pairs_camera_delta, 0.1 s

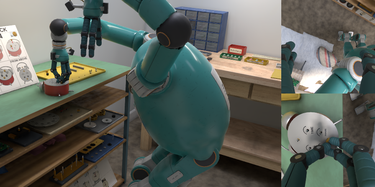R -359 -61 1473, -6 93 36, 85 24 -47, 0, tips 0 -3 142, 12 10 145, -12 -1 142. L -144 -144 1005, -6 93 36, 11 -35 93, 126, tips 0 75 145, 12 -74 147, -12 -74 147. Base. Camera 559, 6 -93 -36

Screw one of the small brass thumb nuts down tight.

R: position x=+0 y=-1 z=+0 rotation rx=+0.0 ry=+0.1 rz=+0.1 grip=+1 thumb thumb_x=+0 thumb_y=+18 thumb_z=-12 index index_x=+0 index_y=-19 index_z=-9 middle middle_x=+0 middle_y=-9 middle_z=-6 | L: position x=+0 y=+0 z=+0 | base forward=+0 left=+0 turn_left=+0.0
